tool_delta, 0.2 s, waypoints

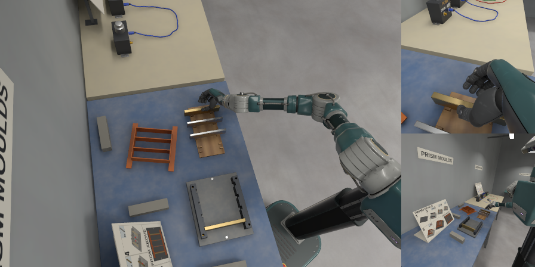R 108 1209 705, -58 80 -14, -23 0 97, 30, tips 15 24 124, 21 69 125, 4 69 125, -12 70 122, -28 72 109. Base. Camera 1294, 7 91 42, 100 -8 0

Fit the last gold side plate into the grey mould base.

R497500503500500500499t500500500l500500500 B500500500
